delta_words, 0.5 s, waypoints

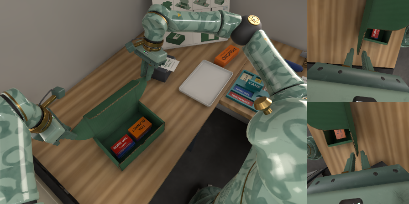R -41 535 493, -21 96 -19, -71 -2 70, 17. L -274 535 257, 18 97 19, 72 1 -70, 24. Base. Camera 724, -2 82 57, 100 2 0

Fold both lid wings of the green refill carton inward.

R right 4 down 5 near 4 cw 5 close 17 L right 5 down 5 near 2 tipaway 1 ccw 5 close 24 B500500500
